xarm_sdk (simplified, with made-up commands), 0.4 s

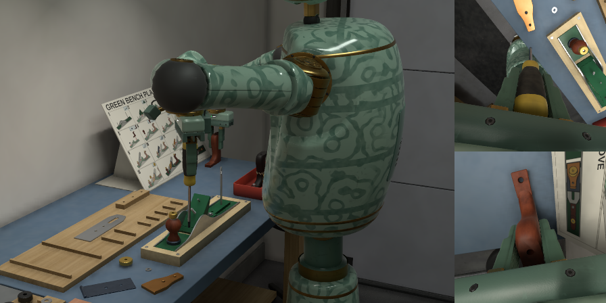R 440 -621 942, 2 1 -100, 98 -21 1, 25. L 317 213 1146, 0 -1 -100, 41 -91 1, 29. Base. Camera -37 1567 1616, 19 -94 -30, -98 -20 0
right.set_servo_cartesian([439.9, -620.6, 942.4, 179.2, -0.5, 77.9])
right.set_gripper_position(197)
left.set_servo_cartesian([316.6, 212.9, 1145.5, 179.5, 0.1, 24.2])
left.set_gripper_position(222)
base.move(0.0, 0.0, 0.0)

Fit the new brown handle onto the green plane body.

right.set_servo_cartesian([439.6, -621.0, 946.3, 179.3, -0.7, 77.8])
right.set_gripper_position(4)
left.set_servo_cartesian([317.0, 213.4, 1145.3, 179.6, 0.1, 24.2])
left.set_gripper_position(146)
